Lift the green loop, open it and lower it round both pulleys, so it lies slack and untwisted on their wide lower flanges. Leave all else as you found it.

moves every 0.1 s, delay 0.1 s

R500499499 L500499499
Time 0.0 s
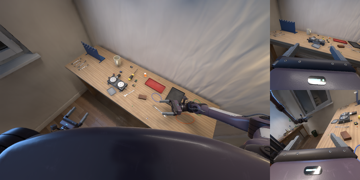C559 R550663310400507502505537593110e619585259 L402662302538507592592494462110e383583215

B500500498
B500498492
B500496484
B500495476
L502499499 B500493468
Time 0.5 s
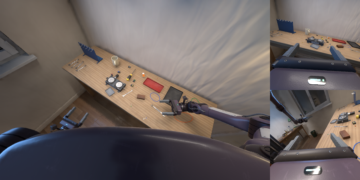C559 R550663310400507502505537593110e619585260 L403662302538507592592494462110e384583214

B500491461
B499490454
B499489448
B499487442
B499486436
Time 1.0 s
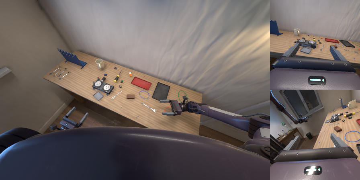C559 R550663310400507502505537593110e618585261 L402662302538507592592494462110e383583212

B499485432
R501500499 B499484428
B499483424
B499483421
B499482420
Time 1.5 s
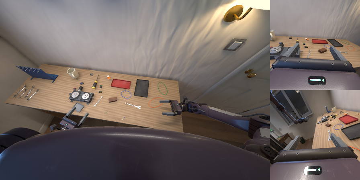C559 R550663310400507502505537593110e617585262 L402662302538507592592494462110e383583211

B499482419
B498482419
B498482419
B499483421
B499484423
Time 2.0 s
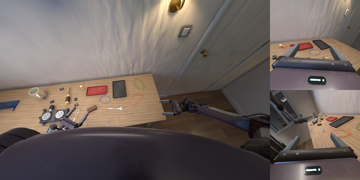C559 R550663310400507502505537593110e617585262 L402662302538507592592494462110e383583211

B499484426
B499484429
B499485434
B499486439
B499488444
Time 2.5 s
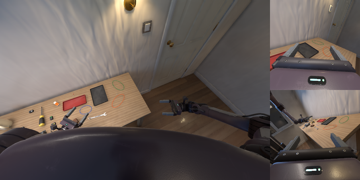C559 R550663310400507502505537593110e617585261 L402662302538507592592494462110e383583212

B499489450
B500491457
B500492465
B500494472
B500496479
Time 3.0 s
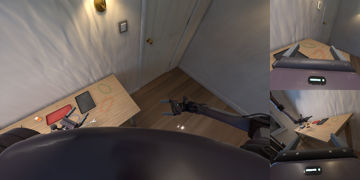C559 R550663310400507502505537593110e618585260 L402662302538507592592494462110e383583214

B500497487
hold
hold
hold
hold
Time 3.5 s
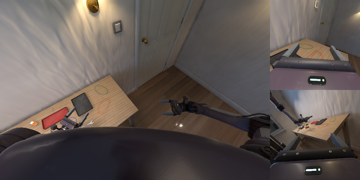C559 R550663310400507502505537593110e619585259 L402662302538507592592494462110e383583215

hold
hold
L503500505499500501478
L506502512497501502460
L510504523494502503460
L515506533492502505460
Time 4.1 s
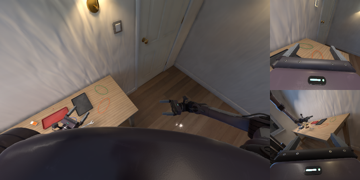C559 R550663310400507502505537593110e619585259 L403662305538510592592495462110e382582217

L519507543489503507500
L522509550487504508460
L523510552486504509460
L523511551486503509460
L521515546488503508500
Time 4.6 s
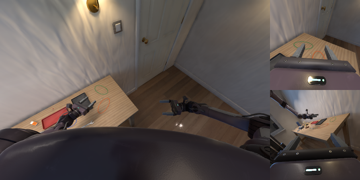C559 R550663310400507502505537593110e619585259 L414667330541533585590498457070e377578232

L517521541489503507500
L514528533490502505500
L512532527492502504500
L511532521494502504500
L508527515495501503500
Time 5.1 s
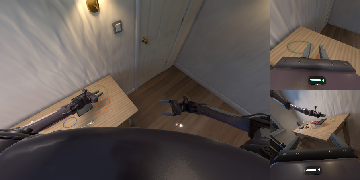C559 R550663310400507502505537593110e619585258 L423681352540553575588500453031e384591244

L505519509
L502511505498500501500
L501505501
hold
hold
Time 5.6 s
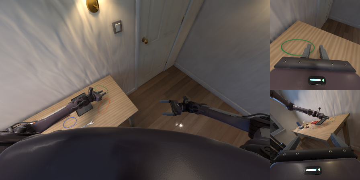C559 R550663310400507502505537593110e619585258 L425690357539558571588500452031e390598251

hold
L500499500
L500500500500500500495
L502503502
L503507504500501500491
L504513508
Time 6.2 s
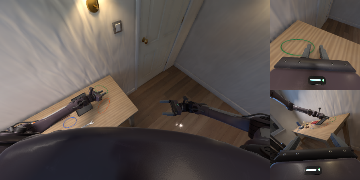C559 R550663310400507502505537593110e619585258 L425691358539558571588500452026e391599252

L506518512
L507519510
L505516507
L502514503
L501510501
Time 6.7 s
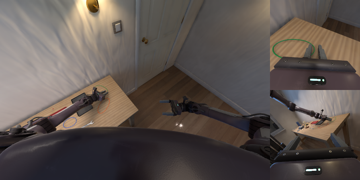C559 R550663310400507502505537593110e619585258 L428700363540559571587500451022e400605259

L500507499
L500504499
hold
L500500499
L500500498500500500478
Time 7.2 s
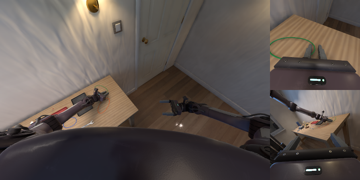C559 R550663310400507502505537593110e619585258 L428704364539558571587500451022e404606262

hold
hold
hold
hold
hold
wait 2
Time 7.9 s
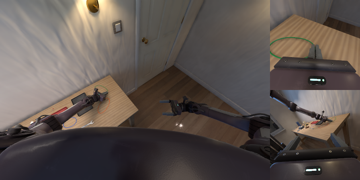C559 R550663310400507502505537593110e619585258 L428704364539558571587500451002e404606262

L500496499
L500491499
L499483501
L498477501
L496470501
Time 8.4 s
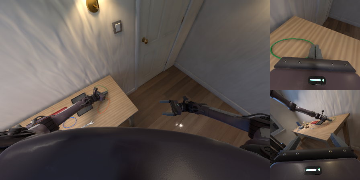C559 R550663310400507502504537593110e619585258 L428701364539559571588500452002e400605260

L494464502
L492458504
L489455505e480480492
L487454506500500500500
L486454507
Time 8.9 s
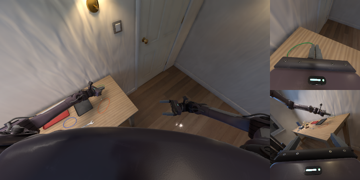C559 R550663310400507502504537593110e619585258 L424680366539559571588500452002e389595255

L485455506501498500500
L484457504501497500500
L482460499500494500500
L481463494500491500500
L482467488500488500500
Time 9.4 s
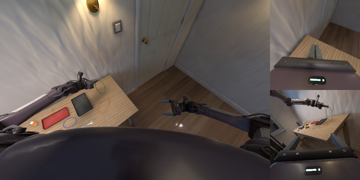C559 R550663310400507502504537593110e619585258 L415657368535559573590500457002e379580251

L482469485500486500500
L483474483501485500500
L485480482501485500500
L487485484501486500500
L489488487500489500500
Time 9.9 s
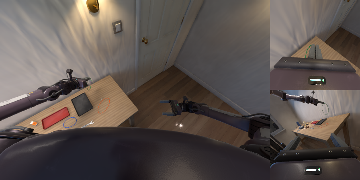C559 R550663310400507502504537593110e619585258 L406642360515558580598500482002e372559246

L493492490500493500500
L495495493500495500500
L497497496
hold
hold
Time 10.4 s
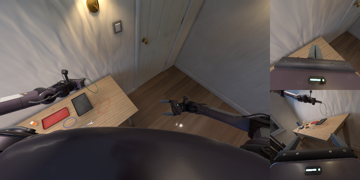C559 R550663310400507502504537593110e619585258 L402638356504558581600500495002e371548247

hold
hold
L501498498
L501498497
hold
